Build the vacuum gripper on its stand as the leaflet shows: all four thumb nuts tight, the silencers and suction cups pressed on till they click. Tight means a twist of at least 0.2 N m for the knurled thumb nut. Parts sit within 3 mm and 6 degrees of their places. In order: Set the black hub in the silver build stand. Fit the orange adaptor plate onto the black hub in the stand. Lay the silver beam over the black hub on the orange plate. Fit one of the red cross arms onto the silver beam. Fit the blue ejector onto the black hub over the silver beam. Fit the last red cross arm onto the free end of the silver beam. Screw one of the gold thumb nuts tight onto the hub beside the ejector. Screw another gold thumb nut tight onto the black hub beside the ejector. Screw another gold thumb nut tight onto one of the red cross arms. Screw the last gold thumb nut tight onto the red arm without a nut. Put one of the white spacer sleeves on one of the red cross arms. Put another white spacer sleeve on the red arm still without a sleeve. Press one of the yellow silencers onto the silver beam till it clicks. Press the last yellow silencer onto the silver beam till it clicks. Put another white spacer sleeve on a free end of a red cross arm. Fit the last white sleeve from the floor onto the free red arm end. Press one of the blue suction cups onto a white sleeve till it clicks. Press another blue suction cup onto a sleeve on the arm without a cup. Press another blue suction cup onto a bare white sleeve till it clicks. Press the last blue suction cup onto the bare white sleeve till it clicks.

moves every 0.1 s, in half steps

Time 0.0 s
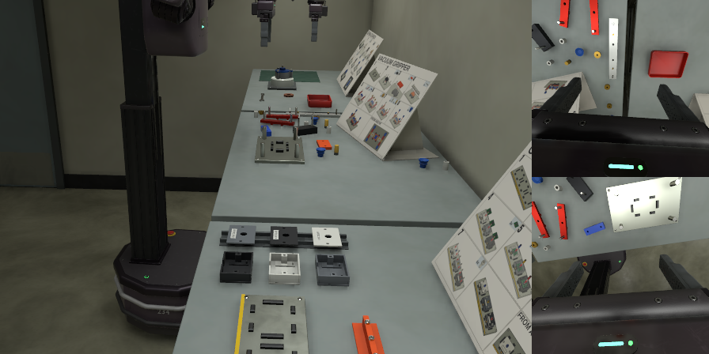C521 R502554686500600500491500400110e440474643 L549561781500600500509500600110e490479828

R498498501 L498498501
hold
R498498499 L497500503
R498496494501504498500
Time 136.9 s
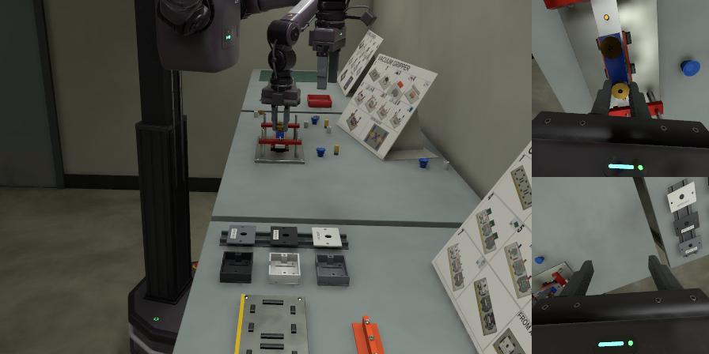C521 R536562561500600500462500407079e462482562 L514616655500600500591500459023e548514711

L499500503500606500500
L499500503500608500500e489472487
L499500503499608498500
L499500503499608498500
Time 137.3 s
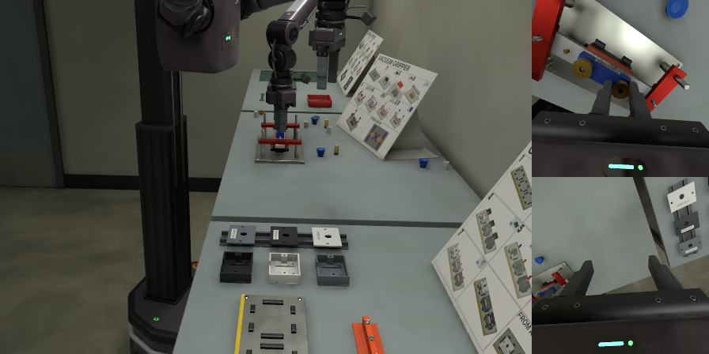C521 R536562561500600500462500407079e462483563 L514616655500600500532500405023e546508709

L499500503502606499500e487470484
L499500503499606498500
L499500503499608498500
L501500502500608500500e482470482
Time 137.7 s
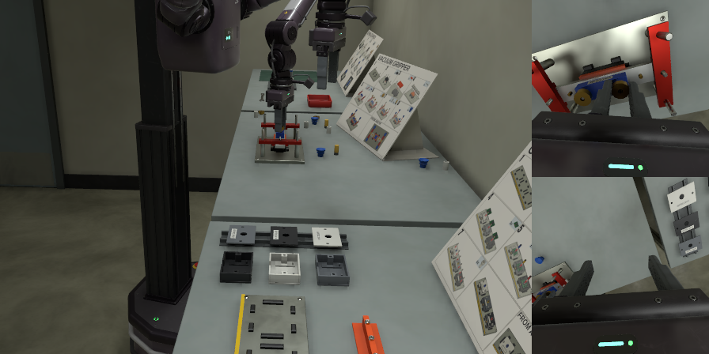C521 R536561561500600500462500407079e462483563 L514616655500600500452500412023e543502706

L500500500500606500500
L498500501499606498500
L498500501499608498500
L498500501500608500500e477470480
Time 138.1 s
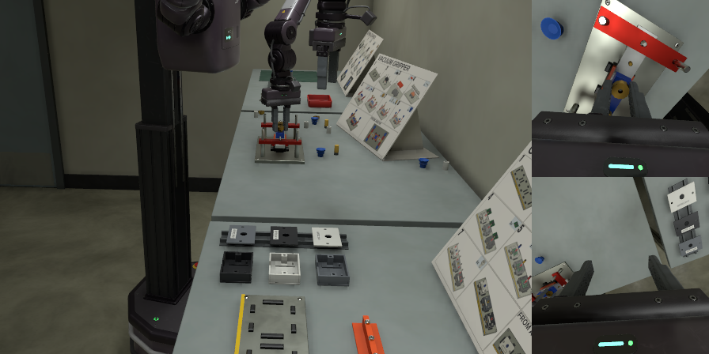C521 R536562561500600500462500407079e462482563 L514616655500600500403500475023e539495703

L498498501500606500500
L498498501500606500500
L498498501500606500500
L498498501499608498500
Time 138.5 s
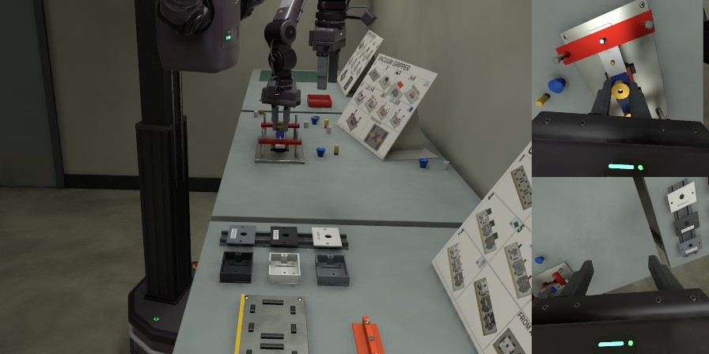C521 R536562561500600500462500407079e462482563 L514616655500600500416500554023e534489699

L498498501499608498500e488490490
L498498501500606500500e493496495
L498498501500606500500e499500498
L498498501500608500500e504504503
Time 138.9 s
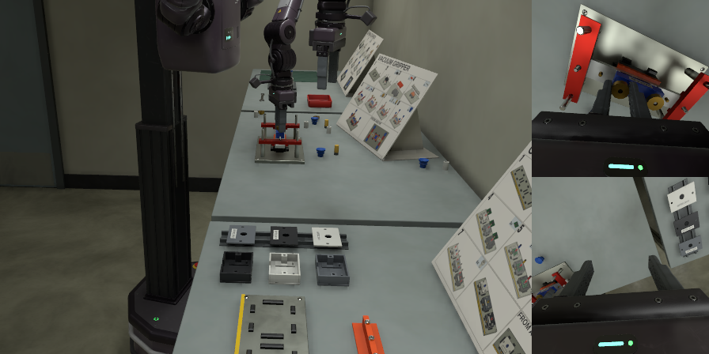C521 R536561561500600500462500407079e462482563 L514616655500600500482500598023e531487697

L498498501500600500510e503504501
L498498501500554500508
L498498501500500500500
L498498501500448500500
